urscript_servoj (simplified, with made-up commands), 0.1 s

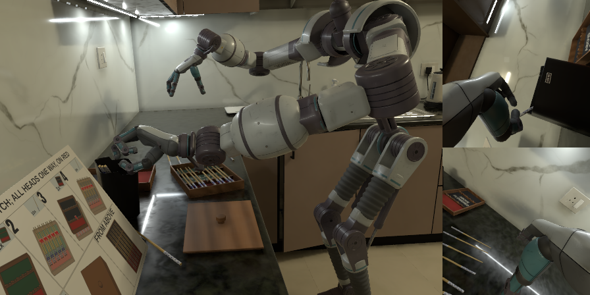R joints 74 65 -40 121 -124 82 -135, 676 -331 1067, 0 0 -100, 100 0 0, 119, tips 21 -14 152, 30 130 154, 6 130 154. L joints 92 60 -90 89 -56 -32 97, 933 403 992, 88 27 -39, -47 61 -64, 1, tips 24 -43 133, 27 -73 135, 9 -54 93. Torso joints 470. Base. Camera 814 1361 1284, -16 -95 -28, -98 18 -4
right: servoj([1.2881, 1.1417, -0.6970, 2.1103, -2.1645, 1.4355, -2.3636])
right: rq_move(0)
right: set_thumb([0.021, -0.014, 0.152])
right: set_index([0.030, 0.130, 0.154])
right: set_middle([0.006, 0.130, 0.154])
left: servoj([1.6010, 1.0545, -1.5691, 1.5544, -0.9840, -0.5561, 1.6889])
left: rq_move(254)
left: set_thumb([0.024, -0.043, 0.133])
left: set_index([0.027, -0.073, 0.135])
left: set_middle([0.009, -0.054, 0.093])
set_torso([0.470])
set_base([0.000, 0.000, 0.0000])

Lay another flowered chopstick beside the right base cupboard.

right: servoj([1.2876, 1.1411, -0.6979, 2.1090, -2.1650, 1.4353, -2.3642])
right: set_middle([0.006, 0.130, 0.155])
left: servoj([1.5756, 1.0385, -1.5894, 1.4558, -1.4202, -0.5837, 2.0916])
left: rq_move(255)
left: set_thumb([0.024, -0.044, 0.133])
set_base([0.000, 0.000, 0.0005])
